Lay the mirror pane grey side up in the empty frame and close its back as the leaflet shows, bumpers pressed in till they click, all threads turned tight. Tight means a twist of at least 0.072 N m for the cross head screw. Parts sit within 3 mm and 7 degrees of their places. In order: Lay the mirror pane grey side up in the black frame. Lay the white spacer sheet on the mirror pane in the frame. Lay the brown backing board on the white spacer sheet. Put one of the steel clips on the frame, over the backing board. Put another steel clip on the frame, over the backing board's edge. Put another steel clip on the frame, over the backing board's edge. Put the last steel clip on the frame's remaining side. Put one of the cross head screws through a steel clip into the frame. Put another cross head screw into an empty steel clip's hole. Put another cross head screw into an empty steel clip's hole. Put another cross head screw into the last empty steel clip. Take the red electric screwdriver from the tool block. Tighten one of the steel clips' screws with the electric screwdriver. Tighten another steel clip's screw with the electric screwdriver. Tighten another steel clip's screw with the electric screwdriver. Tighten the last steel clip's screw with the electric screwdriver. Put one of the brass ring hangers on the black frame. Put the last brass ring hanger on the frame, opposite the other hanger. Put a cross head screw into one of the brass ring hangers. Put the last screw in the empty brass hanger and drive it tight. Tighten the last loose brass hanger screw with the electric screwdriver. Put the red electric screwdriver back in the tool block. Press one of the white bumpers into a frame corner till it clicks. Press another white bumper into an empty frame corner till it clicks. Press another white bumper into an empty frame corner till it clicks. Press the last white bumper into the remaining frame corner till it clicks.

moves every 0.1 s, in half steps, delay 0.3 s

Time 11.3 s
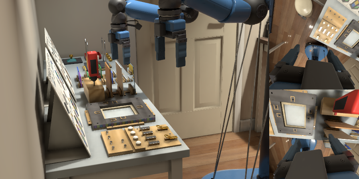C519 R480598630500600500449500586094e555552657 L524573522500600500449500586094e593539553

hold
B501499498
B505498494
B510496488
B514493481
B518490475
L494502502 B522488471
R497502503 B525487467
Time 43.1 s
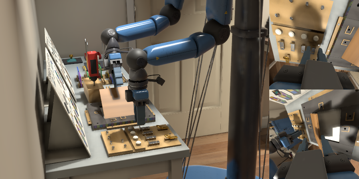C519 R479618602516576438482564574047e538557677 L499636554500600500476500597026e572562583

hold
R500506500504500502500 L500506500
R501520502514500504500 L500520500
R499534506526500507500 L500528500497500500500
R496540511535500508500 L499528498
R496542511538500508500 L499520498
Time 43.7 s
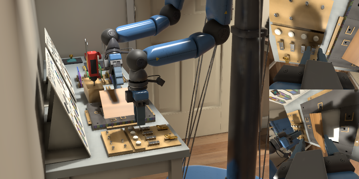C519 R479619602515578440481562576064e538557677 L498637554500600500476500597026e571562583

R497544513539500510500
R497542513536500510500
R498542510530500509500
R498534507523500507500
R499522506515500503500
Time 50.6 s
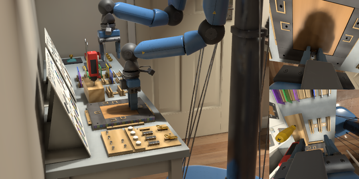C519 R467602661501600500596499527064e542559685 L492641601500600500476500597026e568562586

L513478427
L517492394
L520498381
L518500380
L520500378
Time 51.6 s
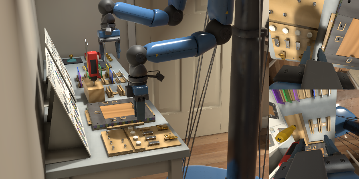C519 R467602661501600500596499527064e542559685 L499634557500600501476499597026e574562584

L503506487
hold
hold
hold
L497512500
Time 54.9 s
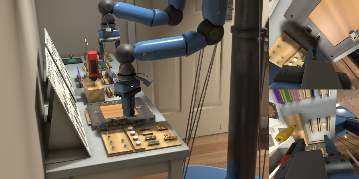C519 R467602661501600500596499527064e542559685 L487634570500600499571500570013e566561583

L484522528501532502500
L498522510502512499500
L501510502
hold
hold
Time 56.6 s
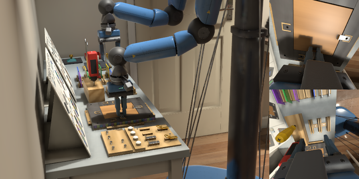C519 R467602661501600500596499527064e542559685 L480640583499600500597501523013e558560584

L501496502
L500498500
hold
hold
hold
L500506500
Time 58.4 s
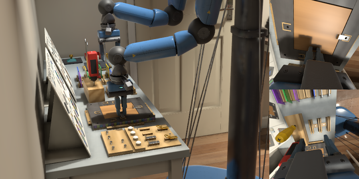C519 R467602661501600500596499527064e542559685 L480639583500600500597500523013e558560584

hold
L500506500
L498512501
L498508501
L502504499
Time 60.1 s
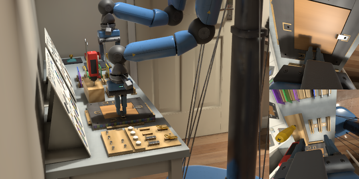C519 R467602661501600500596499527064e542559685 L481638583500600500597500523013e558560584

L500506500
L502512499
L502510499
L502506499
hold
L502502499
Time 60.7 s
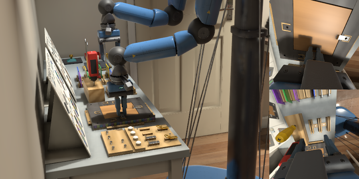C519 R467602661501600500596499527064e542559685 L481640583500600500597500523013e558560584

hold
hold
L500500500500500500513
hold
hold
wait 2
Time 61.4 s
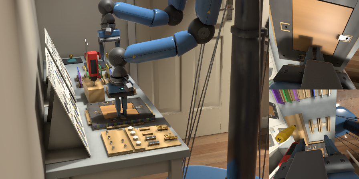C519 R467602661501600500596499527064e542559685 L481640583500600500597500523013e558560584

hold
L500488497500498500500
L502464493500494500500
L513460472500474500500
L531478436500440500500
L544494411500416497500
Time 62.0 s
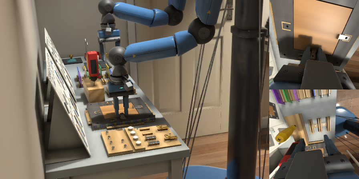C519 R467602661501600500596499527064e542559685 L481638583500600500597500525026e558560584

L548498400499408498500
L546500398500406500500
L546500398500404500500
L546500398499406498500
L548500400499408498500
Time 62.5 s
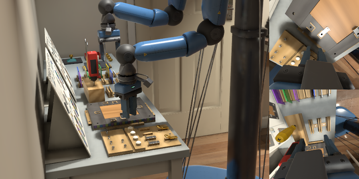C519 R467602661501600500596499527064e542559685 L491634562500600500561500579026e566561582

L539504417499422498500
L524512444499448498500
L513512469497472500500
hold
hold
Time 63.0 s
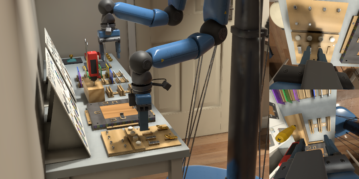C519 R467602661501600500596499527064e542559685 L502635537500600501484499599026e568562580

hold
L500500500500500500500
L500502500
L500514500
L500526500
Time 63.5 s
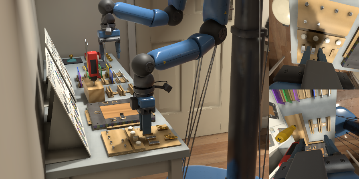C519 R467602661501600500596499527064e542559685 L503636535500600500477500597026e568562579

L500528500500498500500
L500524500
L500514500
hold
hold
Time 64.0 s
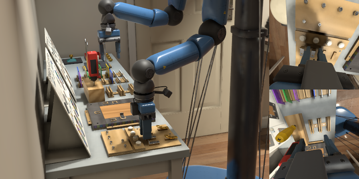C519 R467602661501600500596499527064e542559685 L503641535500600500476500597026e567561578

hold
hold
L500498500500500500474
hold
L500500500
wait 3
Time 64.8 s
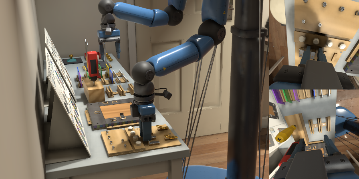C519 R467602661501600500596499527064e542559685 L503642535500600500476500597021e566561578

L500486500
L498462501500502500500
L491458515500520500500
L479470535500550500500
L468484549500574500500
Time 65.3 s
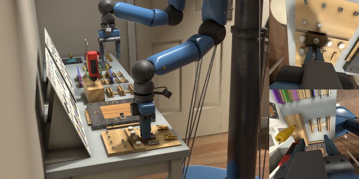C519 R467602661501600500596499527064e542559685 L503640535500600500476500597013e567561578

L463494556502586499500
L460500558502590499500
L460500558500590500500
L460500558501590502500
L459498561501590502500
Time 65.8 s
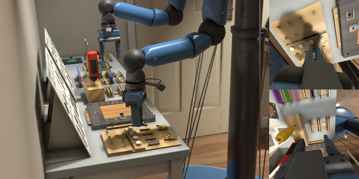C519 R467602661501600500596499527064e542559685 L495634546501600500536500593013e567561580

L461498560501590502500
L461500560500592500500
L460500558500590500500
L461500560502590499500
L458498560503590500500
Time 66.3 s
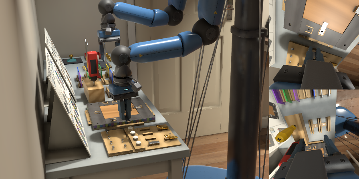C519 R467602661501600500596499527064e542559685 L484634563500600500595500532013e561561581

L460498558501590502500
L461500560500590500500
L461498560500590500500
L460498558501590502500
L463500556503586500500
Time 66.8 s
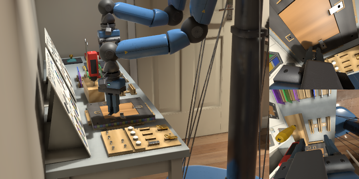C519 R467602661501600500596499527064e542559685 L472634579500600499585500447013e552559583

L471510544502566499500
L483522524500538500500
L495524509501516502500
hold
hold
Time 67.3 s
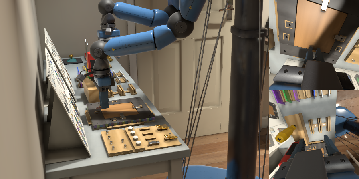C519 R467602661501600500596499527064e542559685 L463636594501600500527499404013e540555587

hold
hold
L500506500
L502512499
L502510499
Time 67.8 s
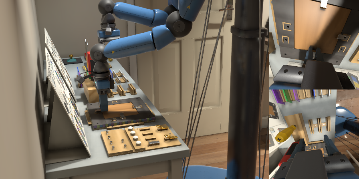C519 R467602661501600500596499527064e542559685 L463638594500600500523500403013e538554587

hold
L499502498
L497502500
hold
hold
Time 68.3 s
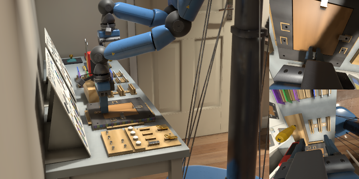C519 R467602661501600500596499527064e542559685 L463640594500600500524500403013e538554587

L500502500500500500513
hold
hold
hold
L500496500
L502478499500498500500
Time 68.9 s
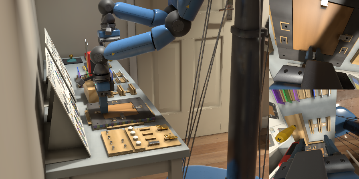C519 R467602661501600500596499527064e542559685 L462641594500600500524500403020e537554587

L505460493500490500500
L519468472500462500500
L533484448500434500500
L541494436500420500500
L541498433500414500500
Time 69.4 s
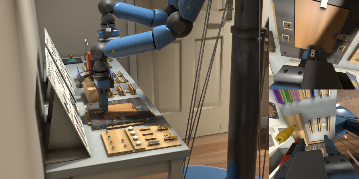C519 R467602661501600500596499527064e542559685 L463636593500600500527500404026e540555587

L541500433499412498500
L541502433499412498500
L541500433500412500500
L543500432500412500500
L543500432499412498500
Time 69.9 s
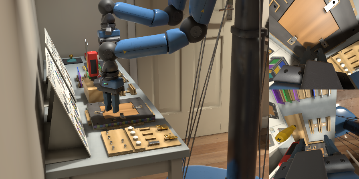C519 R467602661501600500596499527064e542559685 L473634577500600500585500448026e552559582

L543500432499412498500
L541500433500412500500
L541500433500412500500
L541500433499412498500
L541500433499412498500
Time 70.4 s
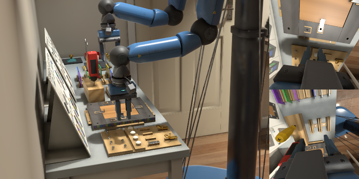C519 R467602661501600500596499527064e542559685 L485634558500600500595500531026e560561580

L543500432499412498500
L541500433499412498500
L541500436499414498500
L538500441500422500500
L526506456500444500500
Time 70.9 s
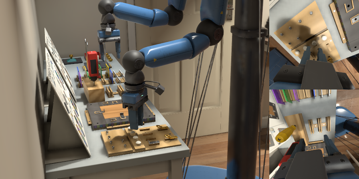C519 R467602661501600500596499527064e542559685 L497634539500600501539500592026e565561578

L515512475499468498500
L507508489497486500500
hold
L500500500500500500500
hold
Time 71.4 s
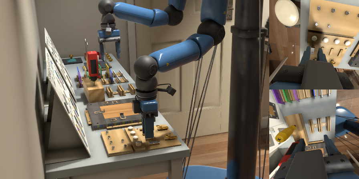C519 R467602661501600500596499527064e542559685 L505635525500600501478499598026e565561576

L500502500
L500514500
L500524500
L498526501
L498524501
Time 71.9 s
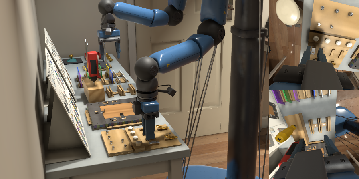C519 R467602661501600500596499527064e542559685 L506636525500600500476500597026e565561576

L500514500
hold
L501500502
hold
hold
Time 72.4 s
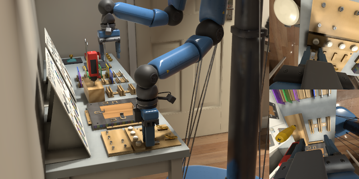C519 R467602661501600500596499527064e542559685 L505642525500600500477500597026e564561574

hold
L502500499500500500474
hold
hold
hold
hold
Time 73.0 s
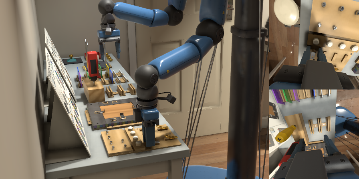C519 R467602661501600500596499527064e542559685 L505642525500600500477500597026e564561574

hold
L498486501
L500464503
L492458525500488500500
L477468560500468500500
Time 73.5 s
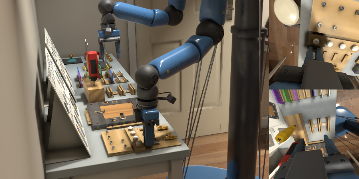C519 R467602661501600500596499527064e542559685 L505642525500600500477500597013e564561574

L466482592500452500500
L463494607500446500500
L460500612502442499500
L458500614503440500500
L458500614501442502500
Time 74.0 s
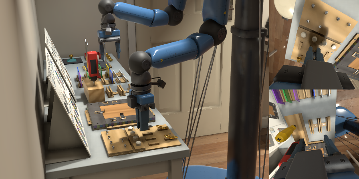C519 R467602661501600500596499527064e542559685 L500634540500600499451501587013e567561579

L459500615501440502500
L458500614501440502500
L458500614503440500500
L458500614503440500500
L458498614501442502500
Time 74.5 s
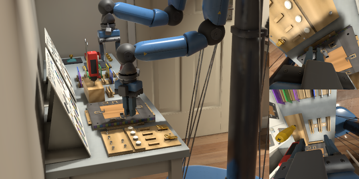C519 R467602661501600500596499527064e542559685 L488634572500600499412501547013e567562583

L458500614501442502500
L460502610501444502500
L468510585503456500500
L481522546503476500500
L494522518500490500500
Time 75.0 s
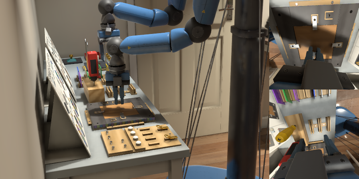C519 R467602661501600500596499527064e542559685 L477634603500600499400500493013e556560587

L499510506
hold
hold
hold
L500508500
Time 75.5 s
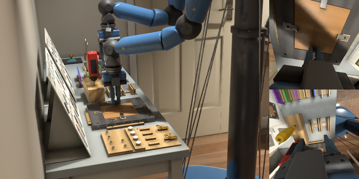C519 R467602661501600500596499527064e542559685 L474638612500600500403500476013e548557592

L500514500
L499510498501500502500
L499504498
L500502500
L500502503
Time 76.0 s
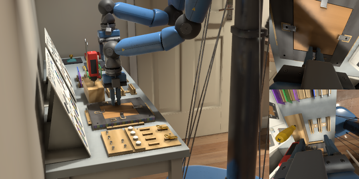C519 R467602661501600500596499527064e542559685 L473640612500600500403500476013e547557592

hold
hold
hold
L500500500500500500510
L500500500500500500507
hold
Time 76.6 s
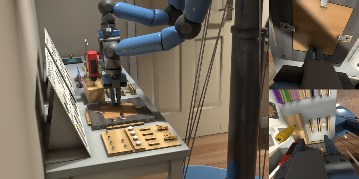C519 R467602661501600500596499527064e542559685 L473641612500600500403500477013e547557592

hold
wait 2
L500490500
L500468497500502500500
L499462473497518503500
L494474433489544506500
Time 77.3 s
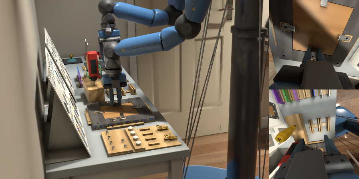C519 R467602661501600500596499527064e542559685 L473640612500600500403500476020e547557592

L490488402486564509500
L488496386485574510500
L487500382482578509500
L487500382480578511500
L487500385483578511500
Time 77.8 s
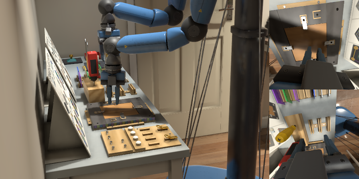C519 R467602661501600500596499527064e542559685 L472634596493600494401494514020e552559588

L488498386483580511500
L488498386480578511500
L487498392482574509500
L490502411486560509500
L492508442491540508500
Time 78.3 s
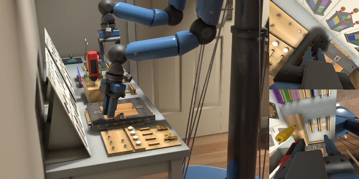C519 R467602661501600500596499527064e542559685 L468633564476597490439494579020e559561582

L495508471493522503500
L500502490
hold
L501500502500500500500
hold
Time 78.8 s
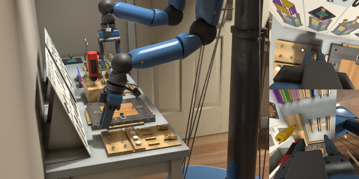C519 R467602661501600500596499527064e542559685 L466635546467594492476500597020e559560578

hold
L500522500
L498538501
L500526503
L500506500
hold
